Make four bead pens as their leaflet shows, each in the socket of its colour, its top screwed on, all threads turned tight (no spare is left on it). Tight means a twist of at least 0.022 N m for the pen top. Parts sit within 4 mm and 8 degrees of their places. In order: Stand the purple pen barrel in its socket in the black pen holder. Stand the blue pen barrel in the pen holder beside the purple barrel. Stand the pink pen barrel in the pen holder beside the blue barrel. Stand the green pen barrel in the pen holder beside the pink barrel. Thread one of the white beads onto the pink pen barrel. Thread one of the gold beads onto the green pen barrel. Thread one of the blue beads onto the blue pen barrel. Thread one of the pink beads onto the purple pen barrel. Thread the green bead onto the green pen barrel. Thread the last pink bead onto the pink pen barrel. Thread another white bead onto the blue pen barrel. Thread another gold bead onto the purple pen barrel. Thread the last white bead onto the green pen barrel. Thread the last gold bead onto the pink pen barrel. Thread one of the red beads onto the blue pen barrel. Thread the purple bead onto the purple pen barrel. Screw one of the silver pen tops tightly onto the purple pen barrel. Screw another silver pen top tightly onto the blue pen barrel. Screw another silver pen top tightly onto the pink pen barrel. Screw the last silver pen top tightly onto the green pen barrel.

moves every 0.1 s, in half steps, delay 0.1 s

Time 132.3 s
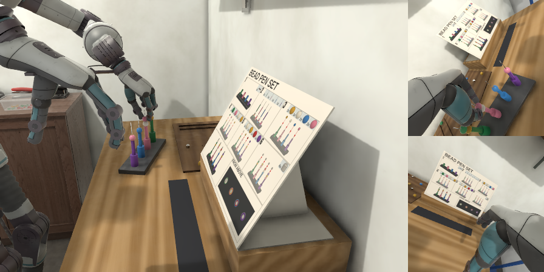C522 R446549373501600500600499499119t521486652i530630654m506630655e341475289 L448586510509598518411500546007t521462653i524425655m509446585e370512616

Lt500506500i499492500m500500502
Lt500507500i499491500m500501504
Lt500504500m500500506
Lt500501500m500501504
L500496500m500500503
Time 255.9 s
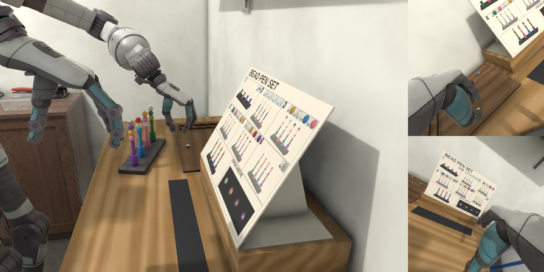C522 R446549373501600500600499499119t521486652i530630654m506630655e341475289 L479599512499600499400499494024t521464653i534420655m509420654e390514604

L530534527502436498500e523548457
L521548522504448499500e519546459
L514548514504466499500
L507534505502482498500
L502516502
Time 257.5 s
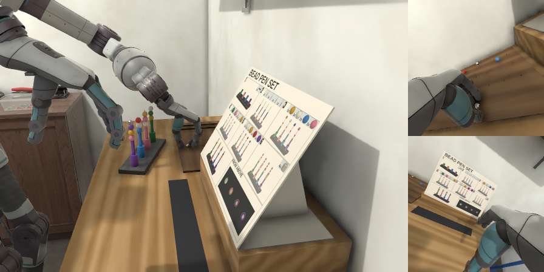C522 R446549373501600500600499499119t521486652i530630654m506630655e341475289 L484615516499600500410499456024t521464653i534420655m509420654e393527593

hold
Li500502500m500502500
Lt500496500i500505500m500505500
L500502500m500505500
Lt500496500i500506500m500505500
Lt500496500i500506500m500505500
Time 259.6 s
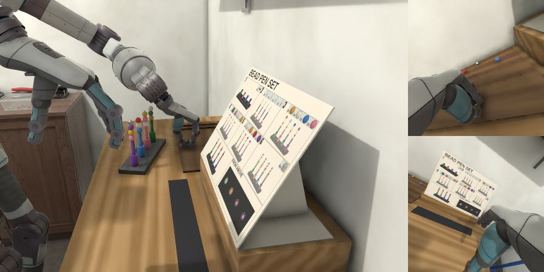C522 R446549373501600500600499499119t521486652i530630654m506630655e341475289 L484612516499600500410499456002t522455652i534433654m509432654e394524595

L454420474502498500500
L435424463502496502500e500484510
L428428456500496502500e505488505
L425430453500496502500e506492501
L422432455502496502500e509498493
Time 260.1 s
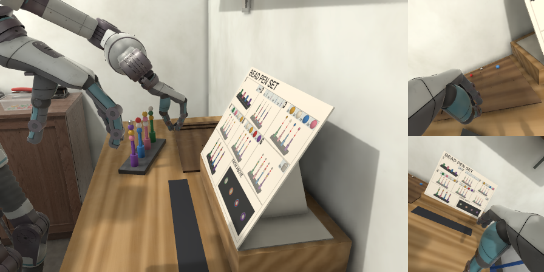C522 R446549373501600500600499499119t521486652i530630654m506630655e341475289 L469592508500600500411500454002t522455652i534434654m509432654e393521598

L424428455502496500500e514498488
L422432455500496502500e517502483
L425434453500496502500e522508477
L432442458502496502500e523510473
L452476470e516512476
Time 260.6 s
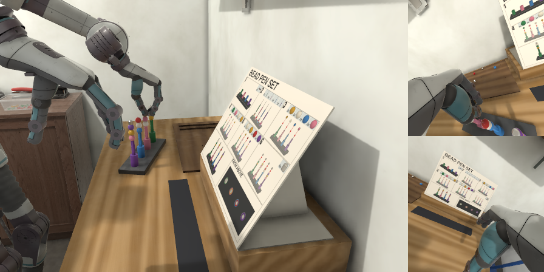C522 R446549373501600500600499499119t521486652i530630654m506630655e341475289 L449574496500600500413500451002t522455652i534434654m509432654e397522594

L476510484
L491520494
hold
hold
hold
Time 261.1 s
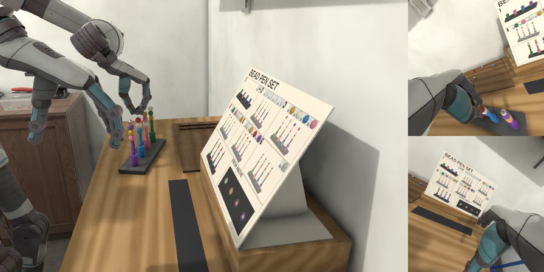C522 R446549373501600500600499499119t521486652i530630654m506630655e341475289 L444574493499600501413500450002t522455652i534434654m509432654e397523592

L500506498
L500510500498498500500
L500514500
L500512500
hold
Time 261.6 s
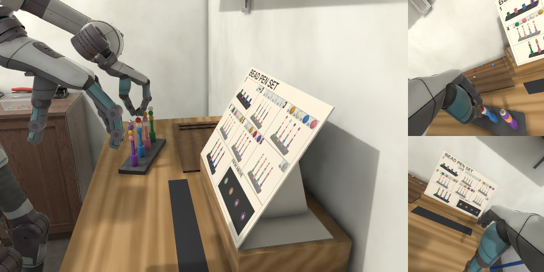C522 R446549373501600500600499499119t521486652i530630654m506630655e341475289 L444576493499600500414499450002t522455652i534434654m509432654e396525592

hold
hold
L500500500500528500500t501491498m499505498
L500500502500556500500
L499500504500574500500t501490497e462434571
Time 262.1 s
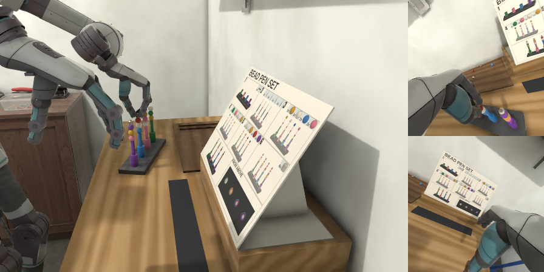C522 R446549372501600500600499499119t521486652i530630654m506630655e341475289 L445577493499600500408499461001t522455652i534434654m509433654e394521597

L497500504498584500500i498506498
L500500502498590502500
L500502502498590502500i498507498e451428563
L502500502496588501500
L502500502496586501500
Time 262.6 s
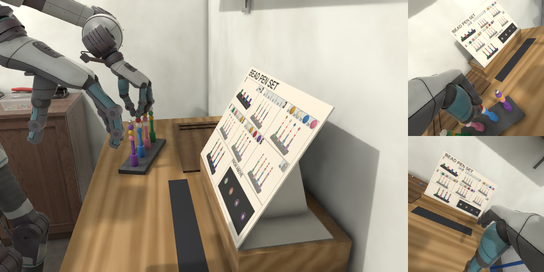C522 R446549373501600500600499499119t521486652i530630654m506630655e341475289 L444577493499600502407498535000t522454652i533434655m508433654e384503613

L502502502496578501500
L502502502496572501500
L502502502496566501500e513454506
L504500501496564501500
L504500501498562502500e532462491
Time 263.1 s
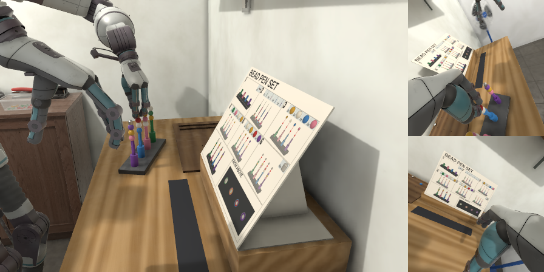C522 R446549373501600500600499499119t521486652i530630654m506630655e341475289 L444577494500600501449499586000t522454652i533434655m508433654e385491616

L504500501500562502500
L502502500500564502500
L502502498499566504500e541494474
L502500498500572502500e550496466
L502500498500582502500
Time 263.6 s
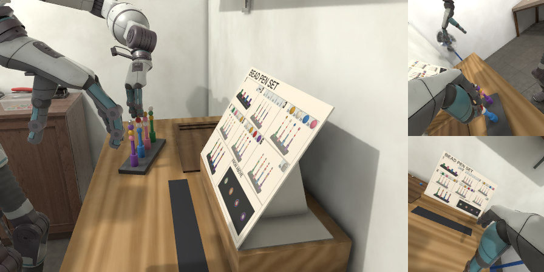C522 R446549373501600500600499499119t521486652i530630654m506630655e341475289 L445577494500600500504500600000t522454652i533434655m508433654e395488610

L500502498500588502500e565512448
L501500496502590502500
L502500498502590502500
L500502498502590502500e571504429
L500502498502590502500
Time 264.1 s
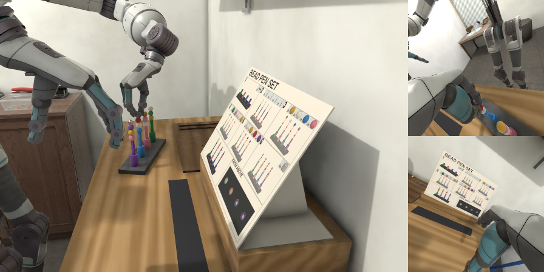C522 R446549373501600500600499499119t521486652i530630654m506630655e341475289 L445577494500600499574501568000t522454652i533434655m508433654e410490596

L501500496504590501500
L499502496504590501500e563494427
L500500498504590501500
L500500498502590500500e550486433
L500500498502590500500
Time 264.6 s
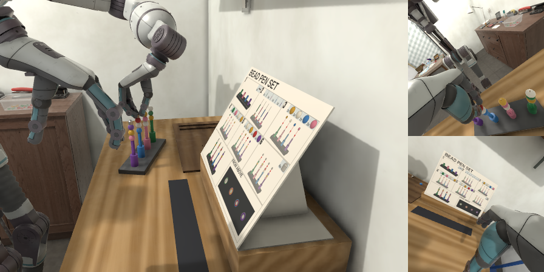C522 R446549373500600500600500499119t521486652i530630654m506630655e341475289 L445577493499600499600501494000t522454652i533434655m508433654e424489579

L498500498502584498500
L498502500504576499500e530484456
L498500500504554501500
L500500500502526500500
hold
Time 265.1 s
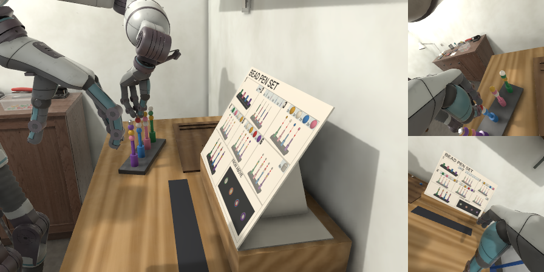C522 R446549373501600500600499499119t521486652i530630654m506630655e341475289 L445577493499600500577501437000t522454652i533434655m508433654e430486571

hold
Lt500491498
L500502498500498500500t500496499i500503499m500502499
Lt501500500i500499500m500499500
L500502498500496500500t500500499
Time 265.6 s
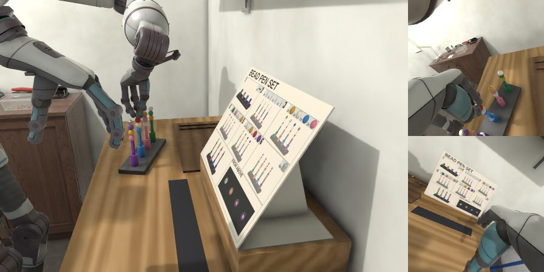C522 R446549373501600500600499499119t521486652i530630654m506630655e341475289 L445577493499600500577500436001t521455653i534434655m508433654e430486571

Lt500501500m500499500
L502502500500496500500t500501500i500499500m500499500
L502502500500492500500t500502500i500498500m500498500
L502502500500468500500t500506500i500493500m500493500
L502502500500438500500t500508500i501486500m500488500e481512527
